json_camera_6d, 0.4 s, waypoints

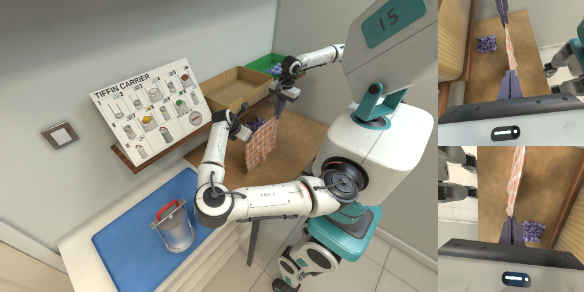R 292 -150 1002, 0 69 72, -71 -51 49, 3. L 130 -37 886, 46 20 87, 71 51 -49, 2. Base. Camera 900, -5 -73 -69
{"right": {"position": [0.292, -0.150, 1.002], "rotation": [-0.704, 0.512, -0.492, -0.710, -0.510, 0.486], "gripper": 0.003}, "left": {"position": [0.130, -0.037, 0.886], "rotation": [0.539, -0.837, -0.093, 0.707, 0.510, -0.489], "gripper": 0.002}, "base": [0.000, 0.000, 0.000]}

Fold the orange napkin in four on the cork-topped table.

{"right": {"position": [0.282, -0.163, 1.014], "rotation": [-0.709, 0.511, -0.487, -0.691, -0.642, 0.332], "gripper": 0.003}, "left": {"position": [0.113, -0.046, 0.894], "rotation": [0.632, -0.762, -0.144, 0.691, 0.637, -0.340], "gripper": 0.003}, "base": [0.000, 0.000, 0.000]}
